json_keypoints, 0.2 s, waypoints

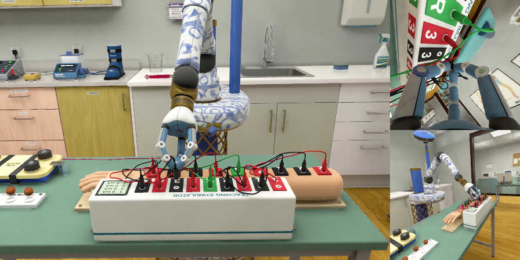R 718 -78 980, 75 -8 -65, 65 -8 76, 7, tips 0 -19 147, 8 1 143, -8 1 142. Base. Camera 1356 -24 1297, -94 -1 -34, -1 100 -2
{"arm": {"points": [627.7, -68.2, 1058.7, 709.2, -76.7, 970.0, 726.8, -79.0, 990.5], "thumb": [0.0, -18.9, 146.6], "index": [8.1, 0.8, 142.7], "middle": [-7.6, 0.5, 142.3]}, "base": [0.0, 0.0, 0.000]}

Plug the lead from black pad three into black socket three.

{"arm": {"points": [620.4, -66.2, 1054.5, 704.2, -75.0, 968.4, 717.2, -76.6, 983.6], "thumb": [0.0, -19.1, 146.6], "index": [-3.9, -1.0, 136.7], "middle": [3.4, -0.4, 136.4]}, "base": [0.0, -0.1, 0.000]}
